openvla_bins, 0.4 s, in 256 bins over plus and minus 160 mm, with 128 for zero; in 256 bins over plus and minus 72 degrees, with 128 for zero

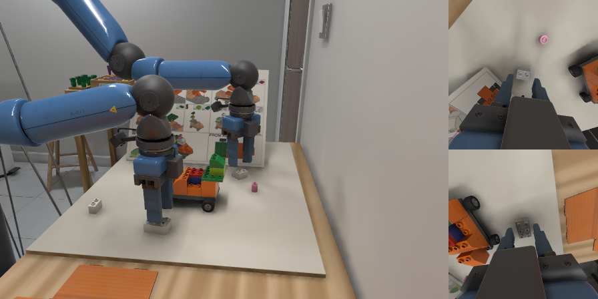R -126 118 631, -1 93 36, -24 35 -91, 42. L 43 27 865, -2 93 36, -78 21 -59, 42. Base. Camera 396, 1 -93 -36

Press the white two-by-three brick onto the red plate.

128 130 129 128 128 128 114 128 130 129 128 128 128 114 128 128 128
